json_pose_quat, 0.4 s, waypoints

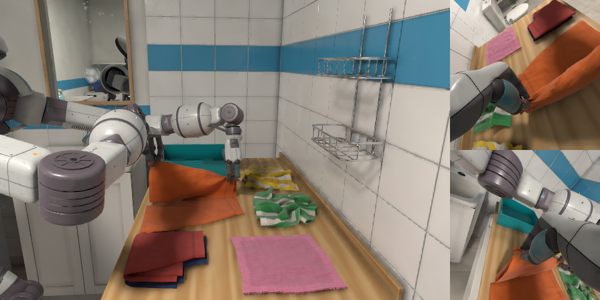R 598 208 185, 11 23 -97, 41 88 25, 0, tips 18 44 154, 26 63 154, 6 62 154. L 895 213 103, -3 24 -97, -9 97 24, 0, tips 19 -46 153, 27 -66 155, 5 -65 153. Base. Camera 732 -986 543, 11 96 -26, 99 -12 1
{"right": {"position": [0.598, 0.208, 0.185], "rotation": [0.030, 0.214, 0.969, 0.123], "gripper": 0.000, "thumb": [0.018, 0.044, 0.154], "index": [0.026, 0.063, 0.154], "middle": [0.006, 0.062, 0.154]}, "left": {"position": [0.895, 0.213, 0.103], "rotation": [0.007, 0.048, -0.991, -0.122], "gripper": 0.000, "thumb": [0.019, -0.046, 0.153], "index": [0.027, -0.066, 0.155], "middle": [0.005, -0.065, 0.153]}, "base": [0.000, 0.000, 0.000]}

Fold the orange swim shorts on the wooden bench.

{"right": {"position": [0.597, 0.163, 0.183], "rotation": [0.035, 0.213, 0.966, 0.144], "thumb": [0.024, 0.075, 0.143], "index": [0.029, 0.044, 0.147], "middle": [0.007, 0.055, 0.150]}, "left": {"position": [0.895, 0.191, 0.104], "rotation": [0.010, 0.043, -0.990, -0.137], "thumb": [0.024, -0.074, 0.142], "index": [0.029, -0.048, 0.147], "middle": [0.006, -0.058, 0.150]}}
